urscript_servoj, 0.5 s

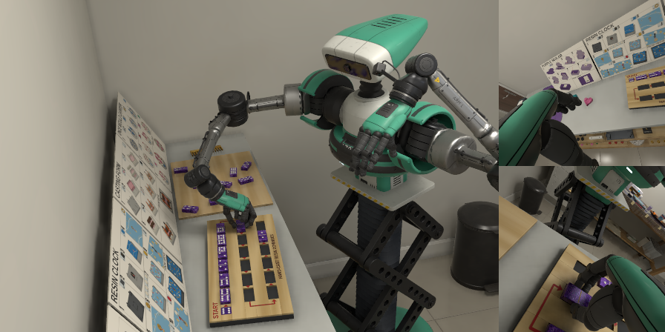R joints 92 39 -103 82 127 -90 -113, 423 -147 38, -4 0 -100, -88 48 4, 21, tips 14 30 124, 23 66 125, 6 66 125, -10 43 56, -22 42 51. L joints 115 84 -54 119 97 -107 37, 340 332 419, 3 -1 -100, -100 -1 -3, 96, tips 15 12 123, 21 -106 124, 4 -106 125, -13 -107 122, -28 -104 102. Torso joints 289. Base. Camera 1133 1118 992, -46 -76 -46, -84 54 -7
servoj([1.6066, 0.6732, -1.7978, 1.4262, 2.2104, -1.5754, -1.9679]) # right
rq_move(200) # right
set_thumb([0.014, 0.030, 0.124]) # right
set_index([0.023, 0.066, 0.125]) # right
set_middle([0.006, 0.066, 0.125]) # right
set_ring([-0.010, 0.043, 0.056]) # right
set_little([-0.022, 0.042, 0.051]) # right
servoj([2.0105, 1.4578, -0.9433, 2.0833, 1.6958, -1.8614, 0.6438]) # left
rq_move(0) # left
set_thumb([0.015, 0.012, 0.123]) # left
set_index([0.021, -0.106, 0.124]) # left
set_middle([0.004, -0.106, 0.125]) # left
set_ring([-0.013, -0.107, 0.122]) # left
set_little([-0.028, -0.104, 0.102]) # left
set_torso([0.289])
set_base([0.000, 0.000, 0.0000])

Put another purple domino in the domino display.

servoj([1.6072, 0.6729, -1.7964, 1.4258, 2.2118, -1.5772, -1.9669]) # right
rq_move(178) # right
set_thumb([0.015, 0.024, 0.124]) # right
set_index([0.024, 0.071, 0.125]) # right
set_middle([0.006, 0.071, 0.126]) # right
set_ring([-0.011, 0.043, 0.055]) # right
set_little([-0.021, 0.041, 0.052]) # right
set_base([0.000, 0.000, -0.0001])
